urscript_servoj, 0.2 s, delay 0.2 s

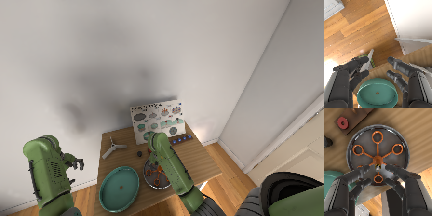R joints -23 -34 81 66 119 149 -102, 405 -60 90, 1 0 -100, -43 -90 0, 34, tips 18 -25 146, 18 24 146, -18 24 146, -18 -24 146. L joints 28 -15 82 46 119 149 -109, 450 396 118, -1 0 -100, 94 -34 0, 42, tips 19 29 146, 18 -29 146, -18 -29 146, -18 29 146. Torso joints 744. Base. Camera 117 -16 754, 77 -16 -61, -20 -98 0
servoj([-0.4039, -0.5882, 1.4144, 1.1539, 2.0772, 2.5951, -1.7846]) # right
rq_move(187) # right
set_thumb([0.018, -0.025, 0.146]) # right
set_index([0.018, 0.024, 0.146]) # right
set_middle([-0.018, 0.024, 0.146]) # right
set_ring([-0.018, -0.024, 0.146]) # right
servoj([0.4946, -0.2663, 1.4368, 0.7982, 2.0798, 2.5997, -1.9022]) # left
rq_move(170) # left
set_thumb([0.019, 0.029, 0.146]) # left
set_index([0.018, -0.029, 0.146]) # left
set_middle([-0.018, -0.029, 0.146]) # left
set_ring([-0.018, 0.029, 0.146]) # left
set_torso([0.744])
set_base([0.000, 0.000, 0.0000])

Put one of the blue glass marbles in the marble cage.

servoj([-0.3080, -0.4136, 1.4807, 0.9200, 2.0438, 2.6298, -1.9429]) # right
rq_move(179) # right
set_thumb([0.018, -0.027, 0.147]) # right
set_index([0.018, 0.027, 0.146]) # right
set_middle([-0.018, 0.026, 0.146]) # right
set_ring([-0.018, -0.026, 0.147]) # right
servoj([0.4934, -0.2625, 1.4341, 0.7965, 2.0800, 2.5991, -1.9006]) # left
rq_move(169) # left
set_index([0.018, -0.030, 0.147]) # left
set_ring([-0.018, 0.030, 0.146]) # left
